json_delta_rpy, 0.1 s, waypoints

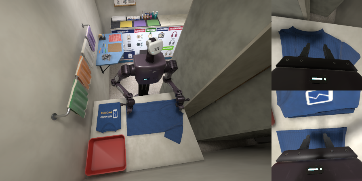R 336 -267 102, 10 -26 -96, -99 0 -10, 46. L 376 338 114, 12 26 -96, 99 0 13, 46. Base. Camera 738 -200 1212, -52 5 -85, 12 99 -2

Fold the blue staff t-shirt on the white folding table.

{"right": {"position": {"x": 16.3, "y": 1.0, "z": 0.8}, "rotation": {"roll": 0.2, "pitch": -3.9, "yaw": 0.0}}, "left": {"position": {"x": 23.8, "y": -5.9, "z": 3.2}, "rotation": {"roll": -0.1, "pitch": -2.2, "yaw": -0.2}}, "base": {"forward": 0.0, "left": 0.1, "turn_left": 0.0}}
